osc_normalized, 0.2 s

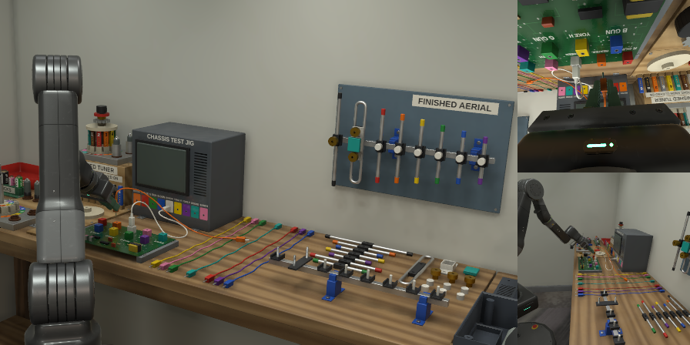R 183 595 90, 52 53 -67, -72 70 0, 12. Base. Camera 99 -1245 644, 26 94 -24, 97 -25 4

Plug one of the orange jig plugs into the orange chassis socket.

[0.002, -0.002, -0.038, 0.000, 0.000, 0.000, 1.00, 0.000, 0.000, 0.000]
